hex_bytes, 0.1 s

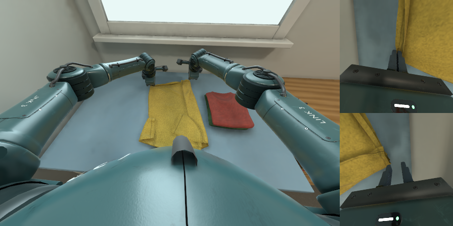R 129 418 634, -2 81 59, 1 -59 81, 26. L -108 453 594, 0 91 43, 0 43 -91, 2. Base. Head 5 52. Camera 477, 0 79 62, 100 0 0

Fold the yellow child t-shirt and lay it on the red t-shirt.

8148147B6873805800C2D800800800800800800FFF800800800800800
